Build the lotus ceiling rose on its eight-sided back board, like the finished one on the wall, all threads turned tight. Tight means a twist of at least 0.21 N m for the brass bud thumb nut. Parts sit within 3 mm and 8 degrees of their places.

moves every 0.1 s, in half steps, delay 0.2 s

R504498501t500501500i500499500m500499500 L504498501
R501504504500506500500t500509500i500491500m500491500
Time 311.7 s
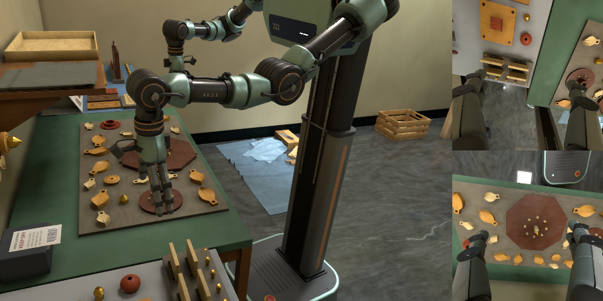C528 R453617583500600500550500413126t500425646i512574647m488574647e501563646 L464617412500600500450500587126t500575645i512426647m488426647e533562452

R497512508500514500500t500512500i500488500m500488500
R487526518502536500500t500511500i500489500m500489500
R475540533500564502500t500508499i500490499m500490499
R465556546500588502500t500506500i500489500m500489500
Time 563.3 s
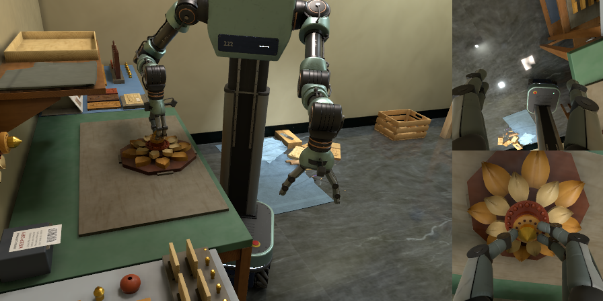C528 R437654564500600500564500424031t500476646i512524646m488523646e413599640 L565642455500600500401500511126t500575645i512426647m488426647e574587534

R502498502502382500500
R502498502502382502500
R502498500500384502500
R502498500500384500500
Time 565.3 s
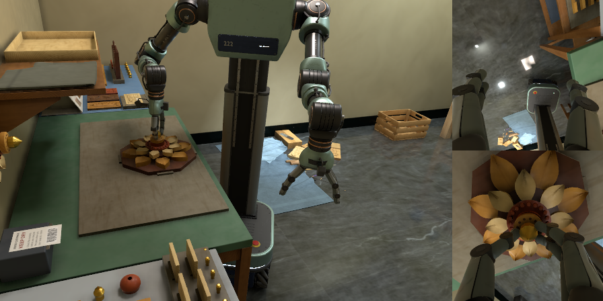C528 R437654563499600500513500599023t500480646i512520647m488519646e414600640 L565642455500600500401500511126t500575645i512426647m488426647e574587534

R499498504500618498500t500512496i500489498m500493497
R499498504498618500500t500515494i500488497m500492496
R501498504498618500500t500516494m500491497
R503498505500616500500t500517493i500488496m500491496
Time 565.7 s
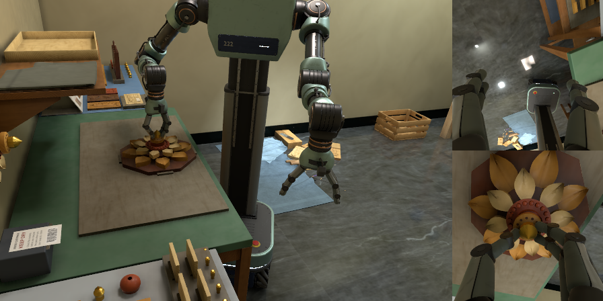C528 R437654563500600500582500557021t500480646i512519646m488517646e414600639 L565642454500600500401500511126t500575645i512426647m488426647e574587534

R503498505500618498500t500519492i500487496m500490496
R505498505498618498500
R505498505498616500500
R507496505498618500500
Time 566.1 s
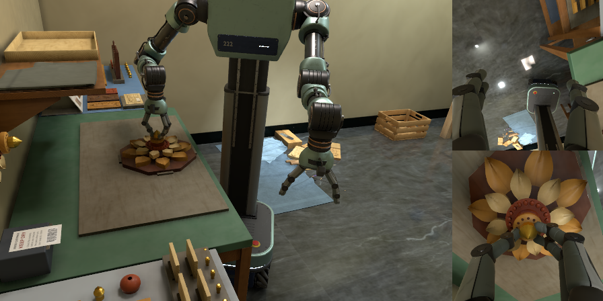C528 R436654563499600500596501473019t500481646i512518646m488516646e414600639 L564642455500600500401500511126t500575645i512426647m488426647e574587534

R508496503498616498500
R508496503498616498500
R508496501498618500500
R510496499498616500500
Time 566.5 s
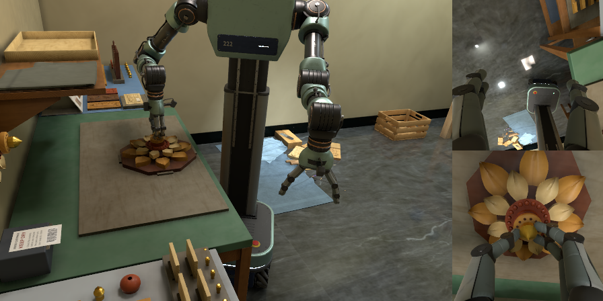C528 R436654564499600500542500409019t500481646i512518646m488516646e413599640 L564642455500600500401500511126t500575645i512426647m488426647e574587534

R508496499498616498500
R508496497498616498500
R508496497498618500500
R507496495498620500500
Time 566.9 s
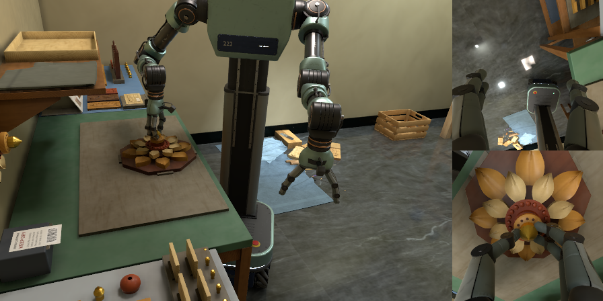C528 R436654564499600500468500405019t500481646i512519646m488516646e413599640 L564642455500600500401500511126t500575645i512426647m488426647e574587534

R507496495496618499500
R505496495496616499500
R503496494498616500500
R503496494498618500500
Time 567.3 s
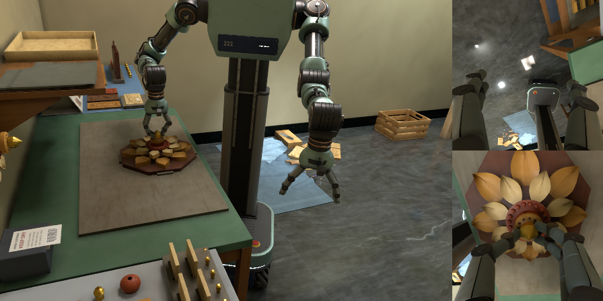C528 R437654564500600500403500475019t500482645i512519646m488517646e414600640 L565642455500600500401500511126t500575645i512426647m488426647e574587534

R501496494498616500500
R501496496498602500500
R499496496498584500500t500517493i500485495
R498496498498550502500
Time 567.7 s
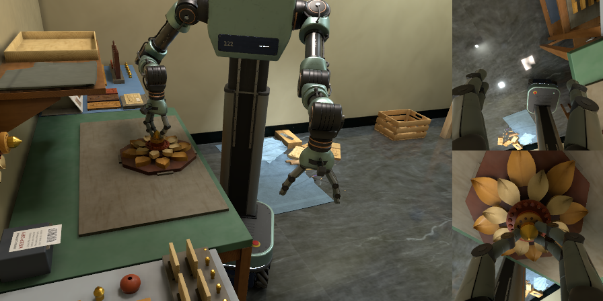C528 R437654564500600500418500557019t500482645i512519647m488517646e415600640 L565642455500600500401500511126t500575645i512426647m488426647e574587534

hold
R498496498500502500500
hold
hold
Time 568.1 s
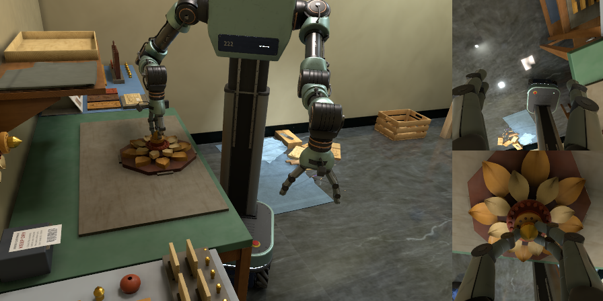C528 R437654564499600500447500585019t500482645i512519647m488517646e415601640 L565642455500600500401500511126t500575645i512426647m488426647e574587534

R500498502500500500500
hold
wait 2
R500498502500500500500
hold
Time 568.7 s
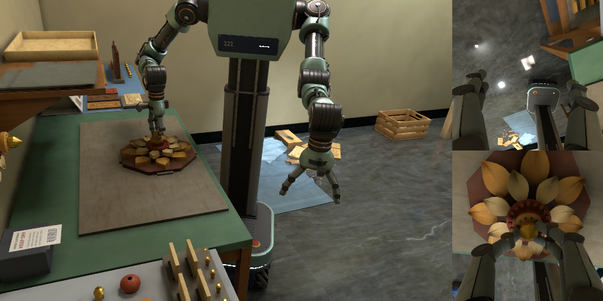C528 R437654564500600500447500585019t500482645i512519647m488517646e415601640 L565642455500600500401500511126t500575645i512426647m488426647e574587534

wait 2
Rt500516494i500486495m500490497
R500496500498498502500t500508498i500493498m500495499
R498496500498490502500t500499500i500500501m500501500
R498496500498462500500t500499500i500502500m500502500
R500498500500432500500t500498500i500503500m500503500
R502498500500408500500t500497499i500503499m500504499
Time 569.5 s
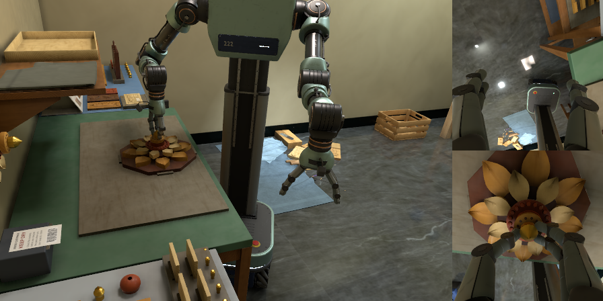C528 R437654564499600500446500584020t500481646i512520647m488517646e415601640 L565642455500600500401500511126t500575645i512426647m488426647e574587534

R502498500500392500500i500503500m500503500
R502498502500386500500i500501500
R502498502500382500500t500498500m500501500
R501498504500384502500
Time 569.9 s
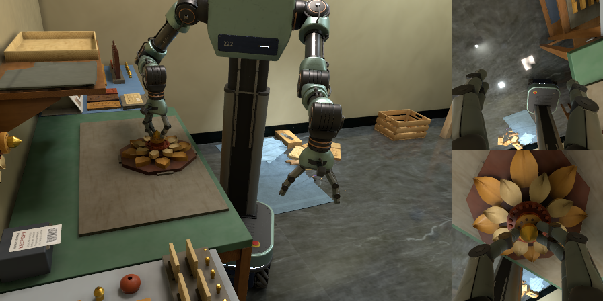C528 R437654563500600500406500534028t500478645i512523647m488522646e414600640 L565642455500600500401500511126t500575645i512426647m488426647e574587534

R501498504500382502500m500501500
R502498502502384500500
R500498502502384500500
R500498502500382500500
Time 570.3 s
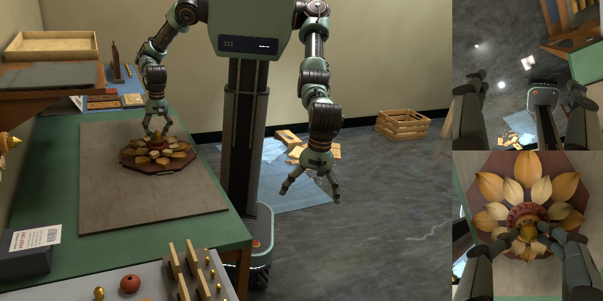C528 R437654564499600499413499450030t500476645i512524647m488523646e415600640 L565642455500600500401500511126t500575645i512426647m488426647e574587534

R500498502500384500500
R500498502500384500500
R500498502500384502500
R500498502500382502500
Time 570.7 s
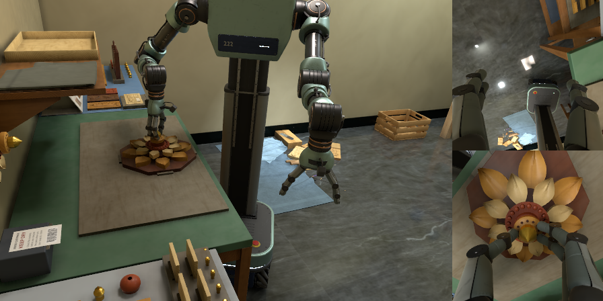C528 R437654564500600500473499404030t500476645i512524647m488523646e414600640 L565642455500600500401500511126t500575645i512426647m488426647e574587534

R500498502502386500500
R500498500502382500500
R500498500500384502500
R500498502500382502500
